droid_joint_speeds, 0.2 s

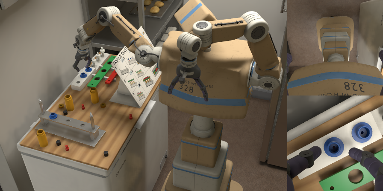R joints 43 130 -119 79 -22 21 -93, -167 -777 108, -15 -26 -96, -86 51 0, 40, tips 0 -29 146, 0 28 147. L joints 167 -14 -126 77 -28 83 -63, 283 -9 435, 0 0 -100, 0 -100 0, 126, tips 0 75 146, 0 -74 147. Torso joints 541. Base. Camera 1434 300 1390, -72 -31 -63, -36 93 -5

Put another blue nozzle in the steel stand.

[0.00, 0.00, -0.01, -0.02, 0.00, 0.02, -0.01, 0.68, 0.000, 0.000, 0.000, 0.000, 0.000, 0.000, 0.00, 0.00, 0.00, 0.00, 0.00, 0.00, 0.00, 0.00, 0.000, 0.000, 0.000, 0.000, 0.000, 0.000, 0.000, 0.000, 0.000, 0.00]
